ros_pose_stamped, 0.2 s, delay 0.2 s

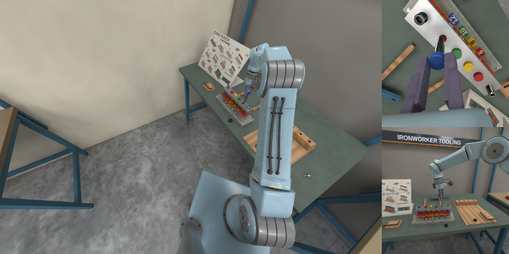R 654 113 192, -20 -7 -98, -32 95 0, 19. Camera 5 210 700, 51 20 -84, 36 -93 0
pose: {position: {x: 0.6543, y: 0.1129, z: 0.1918}, orientation: {x: 0.164, y: -0.981, z: 0.016, w: 0.107}}
gripper: {position: 0.0186}

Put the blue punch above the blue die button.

pose: {position: {x: 0.6544, y: 0.1129, z: 0.1866}, orientation: {x: 0.164, y: -0.981, z: 0.011, w: 0.107}}
gripper: {position: 0.0000}
